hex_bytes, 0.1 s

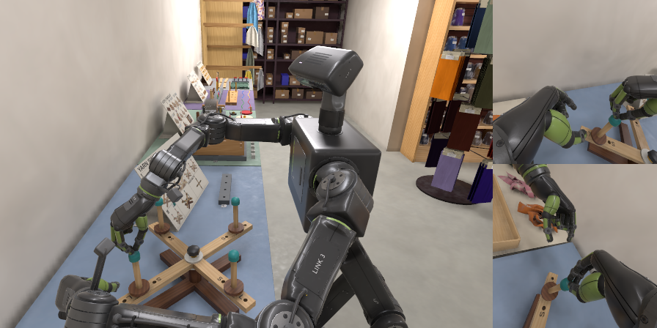R -276 522 629, -3 100 -1, -83 -3 -55, 0, tips 16 41 123, 23 53 124, 6 53 124, -10 40 65, -21 39 58. L -307 525 513, 12 63 76, 99 1 -16, 28, tips 15 -17 124, 15 -77 126, 6 -44 74, -10 -41 66, -21 -39 59. Base. Camera 772, 1 42 91, 100 -1 0

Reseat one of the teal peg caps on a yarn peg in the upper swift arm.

80281182B800800800FFF7FF7E281180A80F8087F38128067FE8007EA80580D7EA800800800800800800B55800800800800800800800800800800800800800800800800800800
